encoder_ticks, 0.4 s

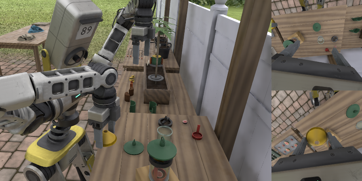R joints 148 44 -118 122 -49 84 -115, 312 -159 289, 0 0 -100, -1 100 0, 70. L joints 160 30 -114 89 148 -107 55, 312 141 467, 0 0 -100, 0 100 0, 110. Torso joints 432. Base. Camera 593 -641 726, -32 84 -44, 93 37 3
3728,2546,706,3436,1495,3009,744,70,3870,2390,746,3064,3734,827,2674,110,432,0,0,2048

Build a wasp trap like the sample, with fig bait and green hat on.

3729,2548,706,3437,1495,3009,744,64,3870,2388,747,3063,3734,827,2675,110,432,5,0,2078
